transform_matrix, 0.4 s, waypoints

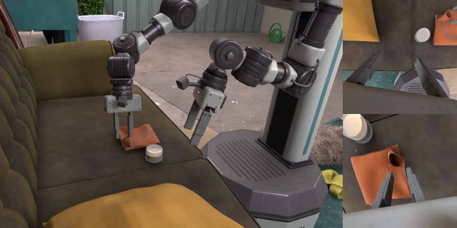R 584 -17 431, 4 29 -95, 100 0 5, 31. L 452 190 543, 30 -1 -96, -28 -96 -8, 83. Camera 781 780 926, -37 -82 -44, -92 38 7
right matrix: -0.016 0.999 0.044 0.584 0.956 0.002 0.294 -0.017 0.294 0.047 -0.955 0.431; gripper: 0.031
left matrix: 0.913 -0.282 0.296 0.452 -0.292 -0.956 -0.011 0.190 0.286 -0.076 -0.955 0.543; gripper: 0.083

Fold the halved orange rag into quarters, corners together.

right matrix: -0.037 0.993 0.113 0.600 0.955 0.002 0.297 -0.018 0.295 0.119 -0.948 0.434
left matrix: 0.913 -0.282 0.296 0.452 -0.292 -0.956 -0.010 0.190 0.286 -0.077 -0.955 0.543
